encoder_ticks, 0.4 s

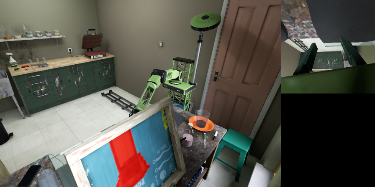R joints -18 69 50 -31 74 108, 1090 209 873, -1 -52 -85, 98 17 -11, 66. Torso joints 684. Base. Camera 1694 994 1736, -62 -64 -46, -72 70 0
1844,2836,2619,1697,2892,3281,66,684,0,0,2048

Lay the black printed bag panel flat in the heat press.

1857,2850,2639,1720,2843,3375,66,684,0,0,2048
